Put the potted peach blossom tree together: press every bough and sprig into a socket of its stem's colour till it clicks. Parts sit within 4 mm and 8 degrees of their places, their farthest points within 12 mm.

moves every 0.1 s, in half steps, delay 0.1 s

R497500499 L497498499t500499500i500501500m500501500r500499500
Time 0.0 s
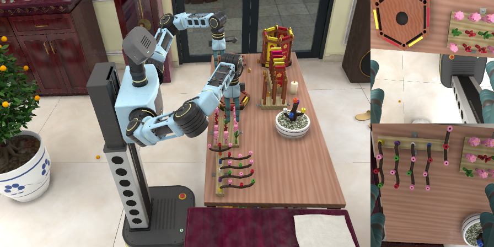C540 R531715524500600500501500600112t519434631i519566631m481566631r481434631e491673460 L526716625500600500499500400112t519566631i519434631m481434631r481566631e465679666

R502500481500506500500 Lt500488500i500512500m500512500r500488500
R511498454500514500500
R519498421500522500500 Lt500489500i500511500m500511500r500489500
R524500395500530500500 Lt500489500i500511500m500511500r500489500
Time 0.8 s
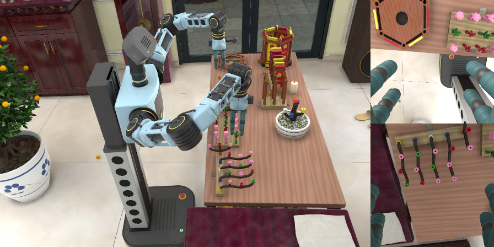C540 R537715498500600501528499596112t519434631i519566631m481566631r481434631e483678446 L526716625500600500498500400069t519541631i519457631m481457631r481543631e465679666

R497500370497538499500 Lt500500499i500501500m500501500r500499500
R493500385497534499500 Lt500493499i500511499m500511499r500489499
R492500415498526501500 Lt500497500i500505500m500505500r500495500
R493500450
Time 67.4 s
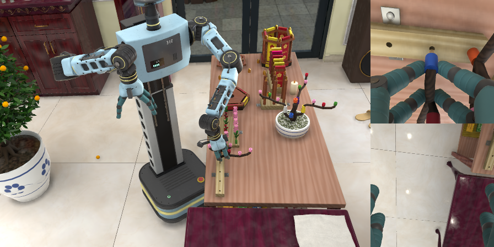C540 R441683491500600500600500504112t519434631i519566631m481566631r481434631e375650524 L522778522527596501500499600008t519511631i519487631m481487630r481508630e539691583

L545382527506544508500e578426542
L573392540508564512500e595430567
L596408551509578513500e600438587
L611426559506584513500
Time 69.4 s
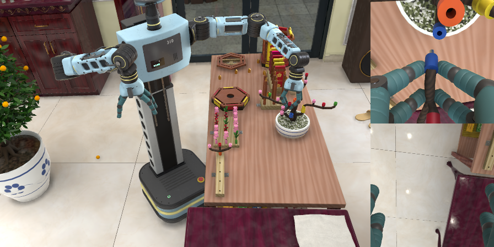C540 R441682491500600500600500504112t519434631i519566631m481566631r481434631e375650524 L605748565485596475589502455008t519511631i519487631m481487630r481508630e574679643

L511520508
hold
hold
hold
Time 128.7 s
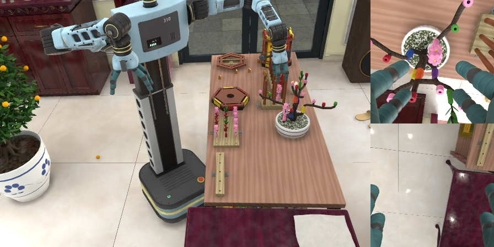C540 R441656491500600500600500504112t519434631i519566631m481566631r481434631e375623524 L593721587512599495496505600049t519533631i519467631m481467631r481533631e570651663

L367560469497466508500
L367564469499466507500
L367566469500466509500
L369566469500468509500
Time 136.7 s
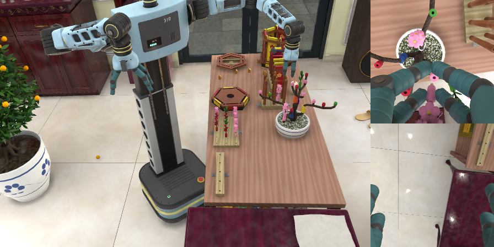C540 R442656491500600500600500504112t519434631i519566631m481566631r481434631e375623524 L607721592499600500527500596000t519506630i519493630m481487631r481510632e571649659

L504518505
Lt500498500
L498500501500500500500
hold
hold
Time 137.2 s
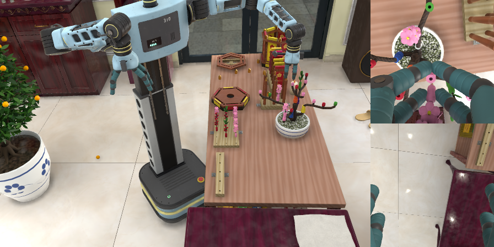C540 R441656491500600500600500504112t519434631i519566631m481566631r481434631e375623524 L608724593500600500528500596000t519506631i519493630m481487631r481510632e572649658

Lt500498499
hold
hold
L496498502
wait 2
L496504502496500500500
L495510503494500501500
L495518503
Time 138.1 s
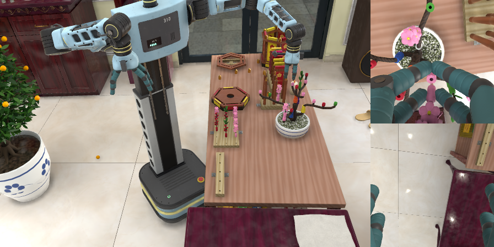C540 R441656491500600500600500504112t519434631i519566631m481566631r481434631e375623524 L608724593500600499527501596000t519506630i519493630m481487631r481510632e572649658

L496522502
L498532501
L497538499
L496532502
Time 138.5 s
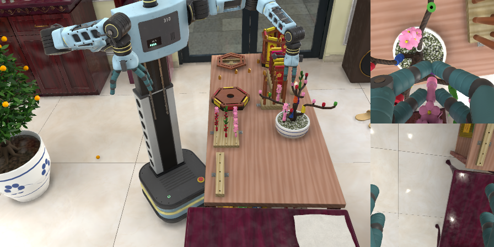C540 R441656491500600500600500504112t519434631i519566631m481566631r481434631e375623524 L608729593499600497527503596000t519506630i519493630m481487631r481510632e572650658

hold
L496512502
L498508501
L498498501
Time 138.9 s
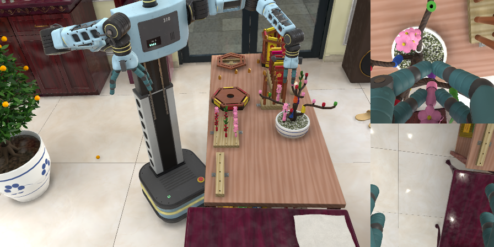C540 R441656492500600500600500504112t519434631i519566631m481566631r481434631e375623524 L608731593500600497527503596000t519506630i519493630m481488631r481510632e572651657

L498488501
L496486502
hold
Lr500493497
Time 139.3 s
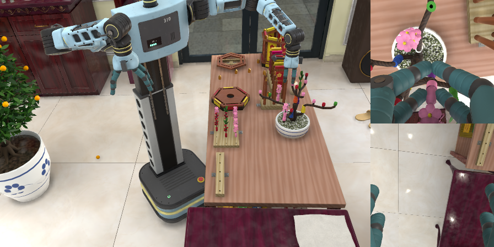C540 R442657491500600500600500504112t519434631i519566631m481566631r481434631e375623524 L608730593499600497527503596000t519506630i519493630m481487631r481511632e572651657

hold
hold
hold
hold
hold
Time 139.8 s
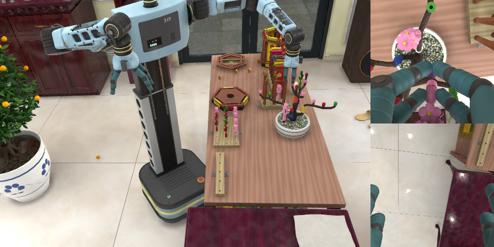C540 R442656491500600500600500504112t519434631i519566631m481566631r481434631e375623524 L608730593499600497527503596000t519506630i519493630m481487631r481511632e572651658

Lt500505501i500496500m500500499r500500499
Lt500516501i500484501m500489500r500513499
Lt500521501i500476501m500481500r500521499
Lt500522500i500478500m500482500r500520499
hold
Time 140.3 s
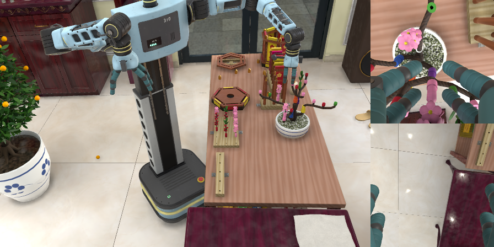C540 R441656491500600500600500504112t519434631i519566631m481566631r481434631e375623524 L608729593499600497527503596029t519522632i519477632m481476632r481524631e572650658

hold
Li500497500
L498494501r500501500
L493476504
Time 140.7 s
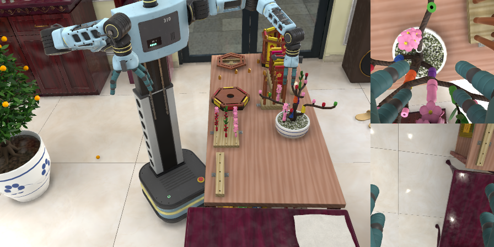C540 R442656491500600500600500504112t519434631i519566631m481566631r481434631e375623524 L608729593499600497527503596049t519533631i519467631m481467631r481533631e572650658

L482456504500502500500
L445460511500506500500
L408476521500510500500
L376502525500514500500
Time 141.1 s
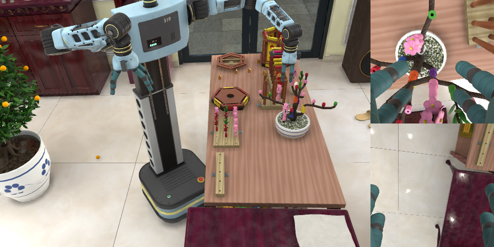C540 R442656491500600500600500504112t519434631i519566631m481566631r481434631e375623524 L601724594499600497530503595050t519533631i519467631m481467631r481533631e570650663

L362520528502518499500
L356534528502522499500
L353542527503524501500
L354546529501524502500
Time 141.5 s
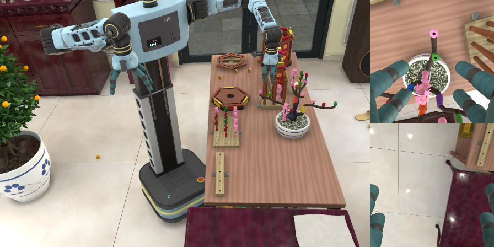C540 R441656492500600500600500504112t519434631i519566631m481566631r481434631e375623524 L582727597501600498539502592050t519533631i519467631m481467631r481533631e567652670

L354548529501522502500
L354552529501522502500
L354554529501524502500
L358558528501524502500
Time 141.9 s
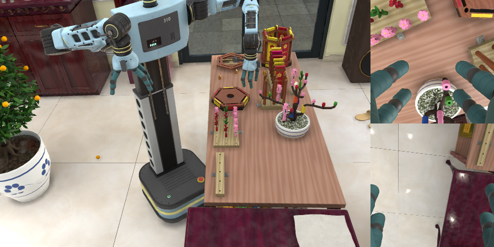C540 R441656491500600500600500504112t519434631i519566631m481566631r481434631e375623524 L560735602501600499550501587050t519533631i519467631m481467631r481533631e565653674

L360562528501524502500
L364568527501522502500
L367574528501522502500
L375582526501522502500e525554405
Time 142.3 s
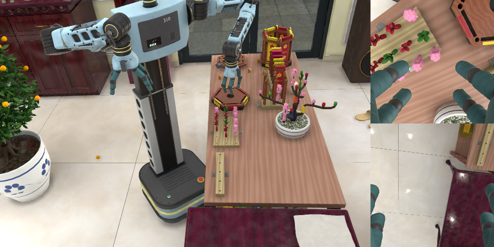C540 R441656491500600500600500504112t519434631i519566631m481566631r481434631e375623524 L538746606501600500561500580050t519533631i519467631m481467631r481533631e568655668

L384588523501522502500e516568396
L405592520499518503500e503574403
L426588516499514503500e493572423
L452576512499510503500e489560454
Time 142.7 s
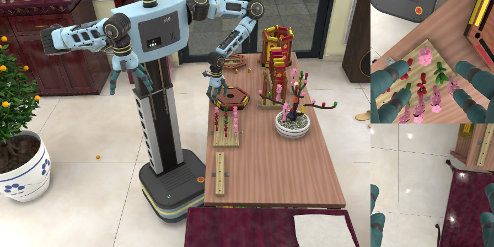C540 R441657491500600500600500504112t519434631i519566631m481566631r481434631e375623524 L520760609501600500569499572050t519533631i519467631m481467631r481533631e571665651

L472562507e487548473
L487540504
hold
hold
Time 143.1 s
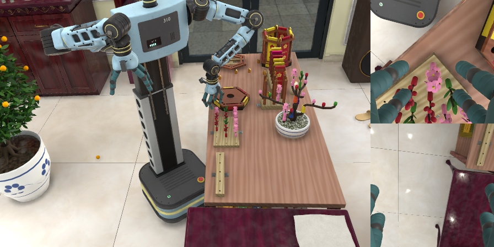C540 R441656491500600500600500504112t519434631i519566631m481566631r481434631e375623524 L516770610500600500572500570050t519533631i519467631m481467631r481533631e570673645

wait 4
L501500502
hold
L503500501
hold
hold
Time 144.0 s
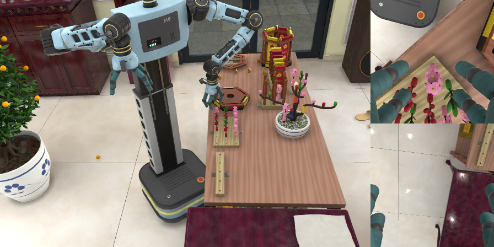C540 R441656491500600500600500504112t519434631i519566631m481566631r481434631e375623524 L516770610500600500572500570050t519533631i519467631m481467631r481533631e569674645

hold
L499520503t500495500i500505500m500505500r500495500
L500542504
L500564504t500495500i500505500m500505500
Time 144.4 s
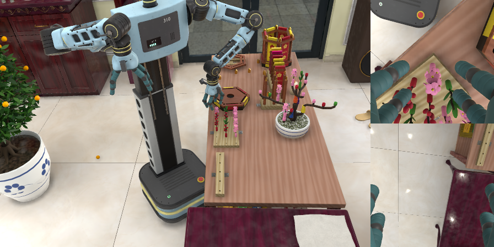C540 R441656491500600500600500504112t519434631i519566631m481566631r481434631e375623524 L516772610500600500572500570046t519531631i519468631m481469631r481531631e569674645

L499574503t500495500i500505500m500505500r500495500
L499572503t500495500i500505500m500505500r500495500
L498564501499500498500t500495500i500505500m500506500r500495500
L499550503t500495500i500505500m500506500r500495500
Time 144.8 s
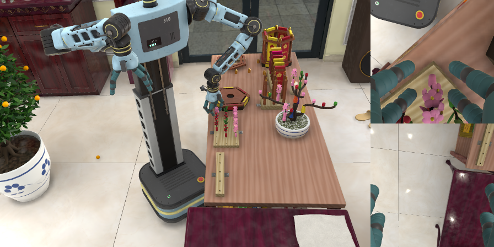C540 R441656491500600500600500504112t519434631i519566631m481566631r481434631e375623524 L516785610500600500572500570033t519524631i519475631m481475631r481525631e566681640

L499536503t500495500i500505500m500506500r500495500
L499520503t500495500i500505500m500506500r500495500
L499510503t500495500i500505500m500506500r500495500
Lt500495500i500505500m500506500r500495500
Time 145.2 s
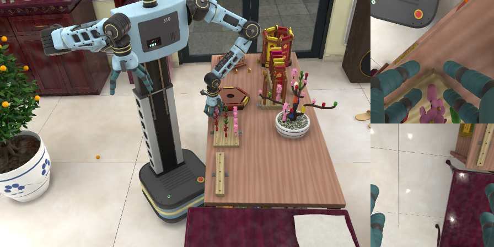C540 R441656491500600500600500504112t519434631i519566631m481566631r481434631e375623524 L516789610501600500572500570022t519518631i519480631m481482631r481520631e565684639

Lt500495500i500505500m500506500r500495500
Lt500495500i500505500m500506500r500495500
Lt500495500i500505500m500506500r500496500
Lt500495500i500505500m500506500r500495500
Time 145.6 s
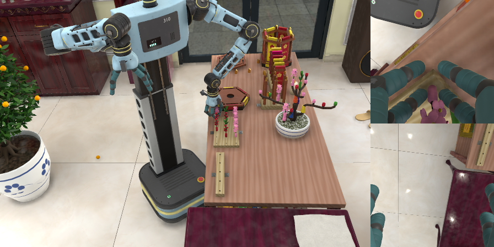C540 R441656491500600500600500504112t519434631i519566631m481566631r481434631e375623524 L516789610501600500572500570012t519513631i519485631m481488631r481515631e565684639

Lt500495500i500505500m500501500r500498500
Lt500495500i500505500r500501500
Lt500495500i500505500r500501500
Li500505500m500501499
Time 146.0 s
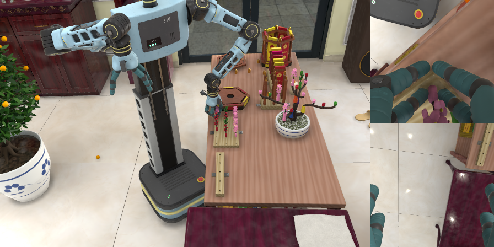C540 R441656491500600500600500504112t519434631i519566631m481566631r481434631e375623524 L516789610501600500572500570000t519506631i519491631m481488632r481515631e565684639

Lt500499499i500502499m500504498r500497499
Lt500495497i500508496m500511496r500490497
Lt500497498i500504497m500507498r500493498
Li500504498m500506498r500494498
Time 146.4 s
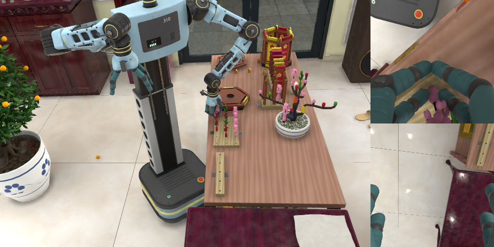C540 R441656491500600500600500504112t519434631i519566631m481566631r481434631e375623524 L516789610501600500572500570000t519505631i519493631m481490631r481514631e565684639

Lr500495498
hold
L501480502
L501454502
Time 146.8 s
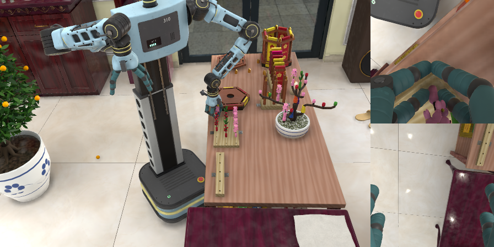C540 R441656491500600500600500504112t519434631i519566631m481566631r481434631e375623524 L516789610501600500572500570000t519505631i519492631m481490631r481513631e565683639

L504420498500504500500e522454518
L508396494500508500500
L529382481500518500500t500498499i500503498
L549382467500528500500
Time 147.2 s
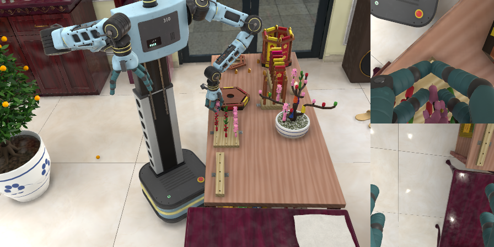C540 R441656491500600500600500504112t519434631i519566631m481566631r481434631e375623524 L517777609501600500573500568000t519505631i519492631m481490631r481513631e568678642

L573390453500536500500
L587402442500542500500
L599414434500544500500
L605422428500544500500
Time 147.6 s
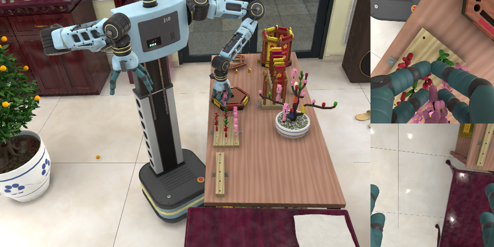C540 R441656491500600500600500504112t519434631i519566631m481566631r481434631e375623524 L529760602500600500585500553000t519505630i519492630m481490631r481513631e572665649

L611430426500544500500
L612436425500544500500
L614442424500544500500
L614444424500544500500e506474472
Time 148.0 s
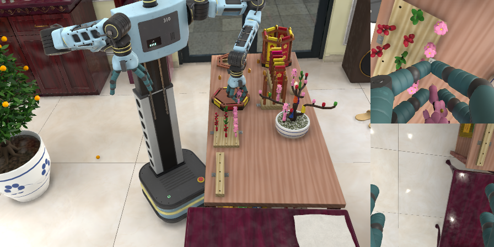C540 R441656491500600500600500504112t519434631i519566631m481566631r481434631e375623524 L547749590500600500595500530000t519505630i519492630m481490631r481513631e572658652

L616448423499544498500
L618450422499544498500
L618454422499544498500
L618456422499544498500
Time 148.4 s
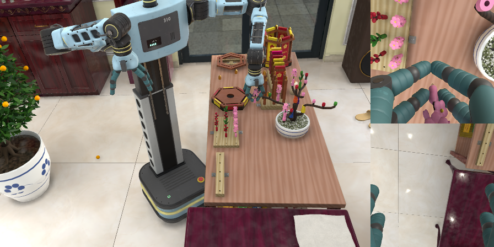C540 R441656491500600500600500504112t519434631i519566631m481566631r481434631e375623524 L566741577500600500600500506000t519505630i519492630m481490631r481513631e573654648

L618460422499544498500
L616466423499542498500
L606478430499536498500e494500411
L594490436499528498500
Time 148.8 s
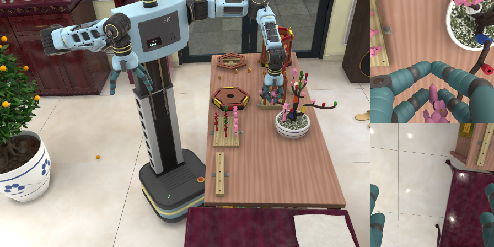C540 R441656491500600500600500504112t519434631i519566631m481566631r481434631e375623524 L585735565499600500598501483000t519505630i519492630m481490631r481513631e574654638

L569508455
L544524472498510496500
L522526487
hold
